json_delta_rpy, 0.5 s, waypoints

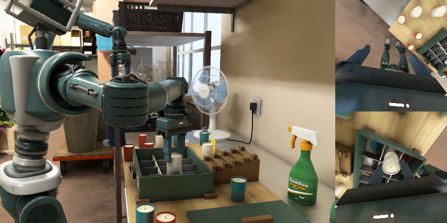R 290 -379 133, 0 0 -100, -99 -14 0, 45. L 395 138 332, 0 0 -100, 0 -100 0, 110. Base. Camera -236 -1016 407, 61 78 -16, 79 -62 1

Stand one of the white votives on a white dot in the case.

{"right": {"position": {"x": 0.0, "y": -0.1, "z": -42.3}, "rotation": {"roll": 0.0, "pitch": 0.1, "yaw": 0.0}, "grip": 0.34}, "left": {"position": {"x": 0.0, "y": 0.1, "z": 0.0}}}
